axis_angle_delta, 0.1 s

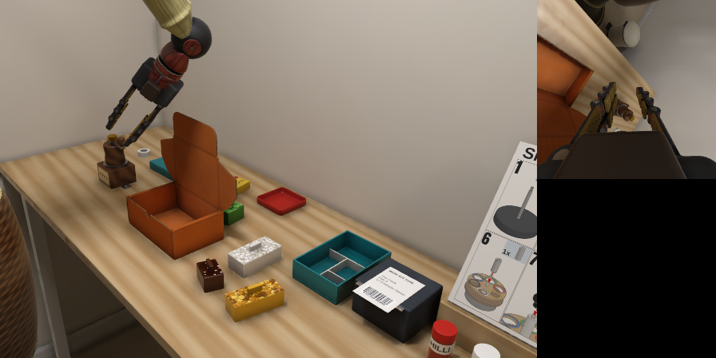R 492 -54 245, -16 62 -77, -35 69 63, 40. Base. Camera -283 -847 625, 80 43 -43, 48 -88 2

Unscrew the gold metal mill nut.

position: 2.5 3.3 -0.1; rotation: -0.90 0.30 0.32 9.5
